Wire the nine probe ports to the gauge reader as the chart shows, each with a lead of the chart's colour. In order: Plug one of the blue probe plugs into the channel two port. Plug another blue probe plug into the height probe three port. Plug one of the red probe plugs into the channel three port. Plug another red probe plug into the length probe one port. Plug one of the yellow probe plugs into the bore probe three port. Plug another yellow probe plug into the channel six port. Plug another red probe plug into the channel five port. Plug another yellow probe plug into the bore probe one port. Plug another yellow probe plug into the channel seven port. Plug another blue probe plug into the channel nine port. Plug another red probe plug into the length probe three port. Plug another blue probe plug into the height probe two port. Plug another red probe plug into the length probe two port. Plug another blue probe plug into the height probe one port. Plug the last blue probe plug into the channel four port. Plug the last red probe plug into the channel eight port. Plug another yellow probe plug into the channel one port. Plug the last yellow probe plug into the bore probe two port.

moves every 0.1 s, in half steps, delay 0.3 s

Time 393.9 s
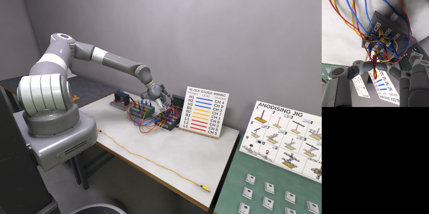C529 R515628482557582500513491599005t500483658i530596676m500511661r470595677e387537457

hold
R491518502499502496500t500507496i500501500m500488493r500502499
R483536502499504490500t500508495m500487492
R486548502t500509495m500485491
R494550500
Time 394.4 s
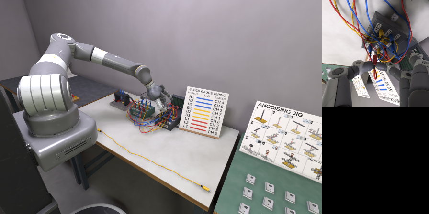C529 R515629482557582500513491599005t500483658i530594676m500511661r470593677e386537457

R502546499i500499500m500486492
R503536500
R507518502m500485491
R514508501t500511494i500501500m500483489e512514505
R520502502t500513493m500480487e515508505
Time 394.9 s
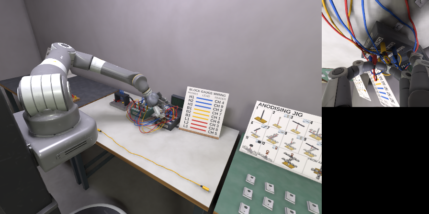C529 R513642483561579498514491599005t500483658i530594676m500511661r470596675e384548458

R520500502t500511494i500499500m500483490r500498501
R513500500t500513493i500499500m500480488
R504500499t500515491m500477485
R494502500t500516490i500501500m500475483
R486502499t500518488m500472480
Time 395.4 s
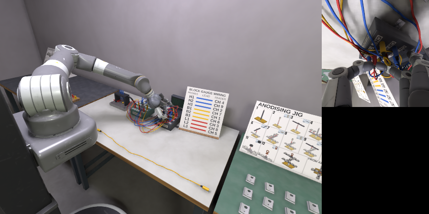C529 R517643483561580499514491599005t500483659i530593677m500511661r470595676e387549459

Rt500519488m500471479
hold
R502504499
R500506500
R499506498
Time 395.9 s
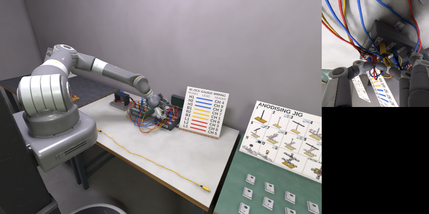C529 R515643483561579499514491599005t500483659i530595676m500511661r470595676e385549459

R497506500
R497508500
hold
hold
R497504500499498514500m500473481
